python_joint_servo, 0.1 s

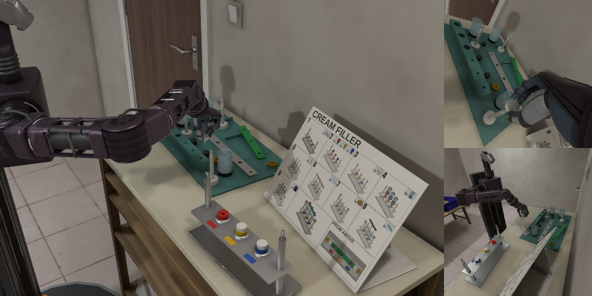R joints 102 40 -99 99 -91 52 -164, 543 -53 180, 0 0 -100, 70 71 0, 18, tips 12 22 104, 20 54 106, 5 53 105, -8 35 49, -18 34 44. Torso joints 654. Base. Camera 317 -1225 862, 20 83 -52, 97 -23 -1
arm.servo_j([1.781, 0.691, -1.721, 1.721, -1.581, 0.902, -2.862])
arm.gripper.move(0.018)
arm.move_thumb(0.012, 0.022, 0.104)
arm.move_index(0.020, 0.054, 0.106)
arm.move_middle(0.005, 0.053, 0.105)
arm.move_ring(-0.008, 0.035, 0.049)
arm.move_little(-0.018, 0.034, 0.044)
torso.move(0.654)
base.move(0.000, 0.000, 0.000)

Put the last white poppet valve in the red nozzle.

arm.servo_j([1.861, 0.835, -1.740, 1.769, -1.555, 0.958, -2.831])
arm.gripper.move(0.004)
arm.move_thumb(0.013, 0.034, 0.101)
arm.move_index(0.019, 0.048, 0.104)
arm.move_middle(0.005, 0.049, 0.104)
arm.move_ring(-0.009, 0.035, 0.048)
arm.move_little(-0.018, 0.035, 0.043)
torso.move(0.652)
